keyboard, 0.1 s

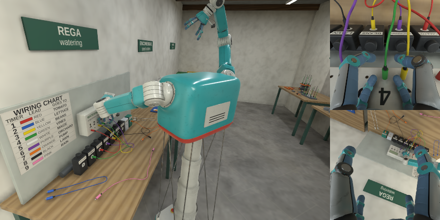R 173 -99 1195, -57 77 29, -60 -15 -78, 126, tips 0 -73 123, 72 0 123, 0 72 123, -72 0 123. L -428 565 1126, -23 97 7, 50 17 -85, 50, tips 0 32 123, 31 0 123, 0 -32 123, -32 0 123. Base. Camera 777, 2 36 93, 100 -5 0

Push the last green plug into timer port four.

L> d7 r7 s5 z5
